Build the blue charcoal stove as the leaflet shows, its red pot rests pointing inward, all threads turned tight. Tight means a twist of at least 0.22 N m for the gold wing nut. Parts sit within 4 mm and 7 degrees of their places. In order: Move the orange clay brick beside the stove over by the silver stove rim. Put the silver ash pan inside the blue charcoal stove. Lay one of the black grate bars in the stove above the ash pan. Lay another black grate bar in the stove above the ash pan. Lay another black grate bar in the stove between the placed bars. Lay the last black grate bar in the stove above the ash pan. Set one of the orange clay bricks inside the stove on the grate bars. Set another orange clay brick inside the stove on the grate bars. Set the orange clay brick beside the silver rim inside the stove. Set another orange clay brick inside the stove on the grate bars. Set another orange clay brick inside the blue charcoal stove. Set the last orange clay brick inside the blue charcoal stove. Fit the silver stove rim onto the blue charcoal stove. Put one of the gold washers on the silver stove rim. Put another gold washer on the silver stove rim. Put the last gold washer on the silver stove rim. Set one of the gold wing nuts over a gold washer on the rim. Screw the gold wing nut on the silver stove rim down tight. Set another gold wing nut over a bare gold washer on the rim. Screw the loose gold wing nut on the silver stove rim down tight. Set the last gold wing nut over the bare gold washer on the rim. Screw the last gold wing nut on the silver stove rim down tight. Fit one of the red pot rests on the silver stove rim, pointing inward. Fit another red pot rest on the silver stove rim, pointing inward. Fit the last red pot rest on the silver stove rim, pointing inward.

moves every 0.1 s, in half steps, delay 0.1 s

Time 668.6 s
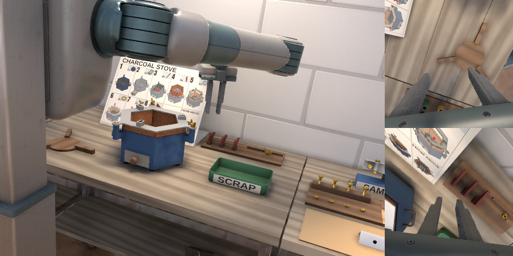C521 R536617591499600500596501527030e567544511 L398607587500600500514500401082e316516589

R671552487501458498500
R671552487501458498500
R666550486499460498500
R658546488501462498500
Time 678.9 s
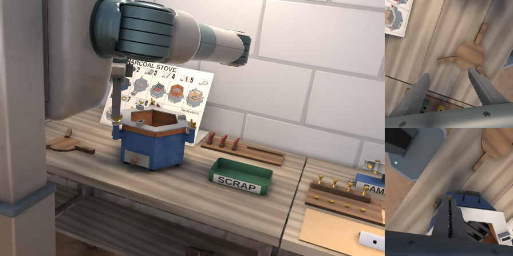C521 R450609539500600500508500600003e534547542 L397607587500600500514500401082e316516589

R502502493500656500500
R502500493500648500500
R502496491500610500500
R502492491
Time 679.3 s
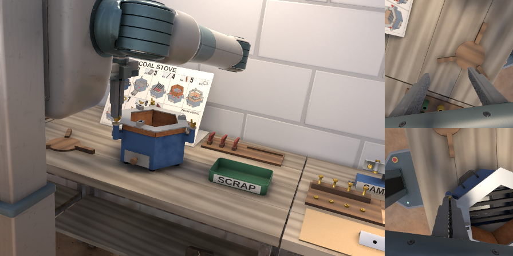C521 R450609539500600500571499571003e534550542 L397607587500600500514500401082e316516590

R500490492500528500500
hold
hold
hold
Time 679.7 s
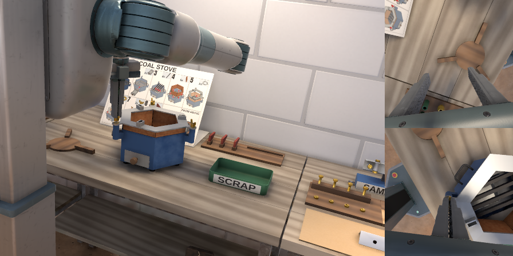C521 R450609539501600501583499556003e534552542 L398607587500600500514500401082e316516590

hold
L484498502
L467498509
L454498514
L452498515
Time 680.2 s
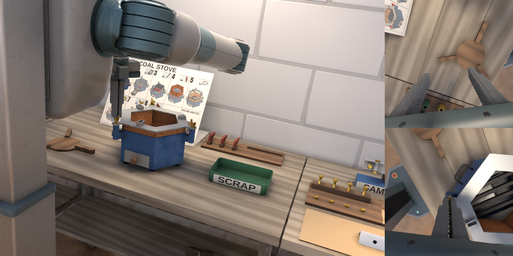C521 R450609539501600501583499556003e533552542 L396607588500600500514500401082e314516588

L466498511
L481498505
hold
hold
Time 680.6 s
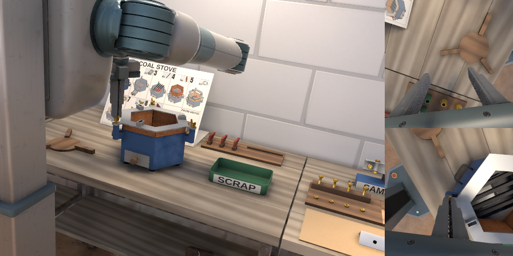C521 R450609539501600501583499556003e533552542 L389607591500600500514500401082e308517585

hold
hold
hold
L502496493
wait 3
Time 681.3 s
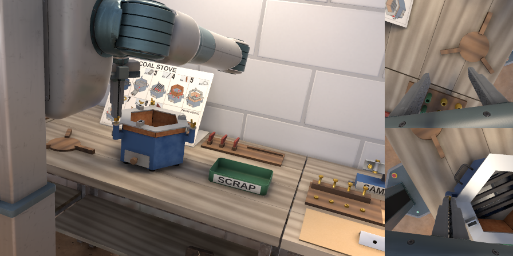C521 R450609539501600501583499556003e533552542 L389607591500600500514500401082e308517585

hold
R499490490499500502540
R499490490499500502540
R500490494500500500534
hold
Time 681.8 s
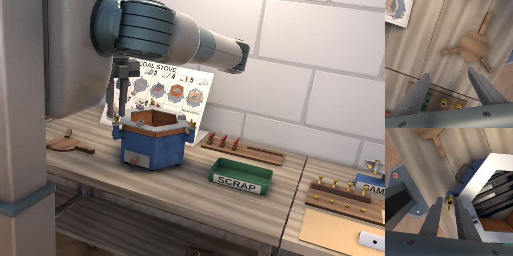C521 R450608538500600501583500556042e534551542 L389607590500600500514500401082e308517585

R504502501
R507506502
R514508505
R519506507
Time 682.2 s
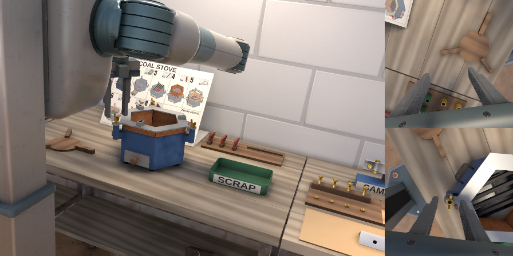C521 R451608539501600500583499556046e534551541 L389607590500600500514500401082e308517585

R515502517498498501500
R502500529498492501500
R492498539500488500500 L501498498
R495498545500484500500
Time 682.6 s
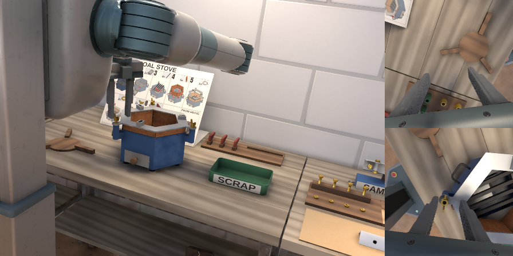C521 R453609541501600500582500557046e536551540 L390607590500600500514500401082e308517585

R509498541501484502500
R524498529501484502500
R539498512502482501500
R547498498502482499500
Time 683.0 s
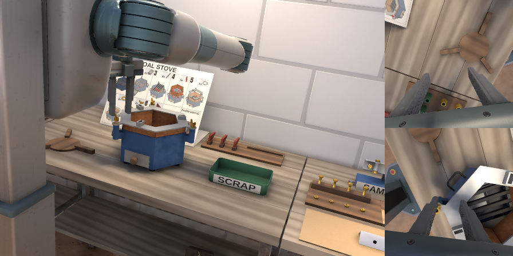C521 R452609547500600499577501564046e536550540 L389607590500600500514500401082e308517585

R547498481502482499500
R541498466502482499500e538490473
R532498456499482498500
R514498451499482498500
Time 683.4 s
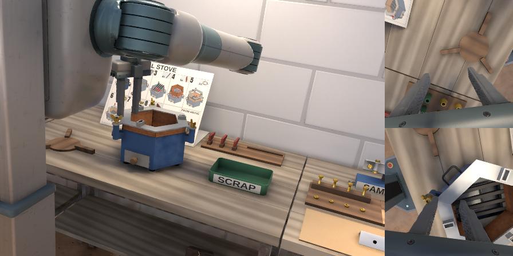C521 R459609546500600500571500571046e543549536 L390607590500600500514500401082e308517585

R494498456500482500500
R476500465500482500500
R461500479500482500500
R451500495498484501500
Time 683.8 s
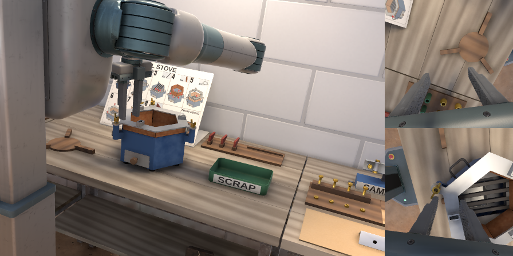C521 R460609540500600500564499577046e543549535 L390607590500600500514500401082e308517585

R447498510498484501500
R449498526500484500500
R459498538500482500500
R473498545500482500500
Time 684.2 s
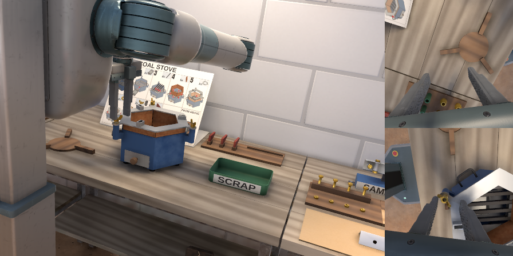C521 R452609541501600500556500583046e536549541 L390607590500600500514500401082e308517585

R493500543501484502500
R512500538501484502500
R530498527502484501500
R543498515502482499500
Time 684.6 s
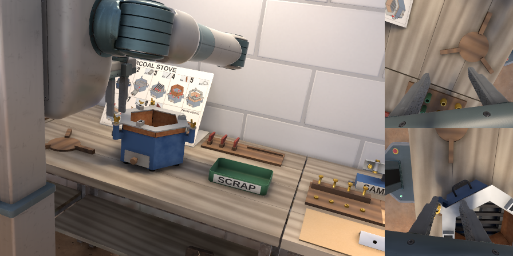C521 R449609547500600499548501588046e533549542 L389607590500600500514500401082e308517585

R549498497502482499500
R551498480502482499500
R543498468500482500500
R530500459500482500500
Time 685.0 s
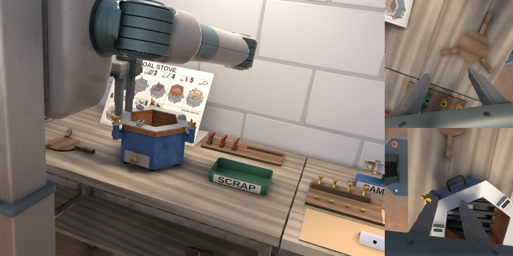C521 R456609548500600500539500592046e541547537 L389607590500600500514500401082e308517585

R509500458500482500500
R489500459500484500500
R472500466499482498500
R456500475498482499500
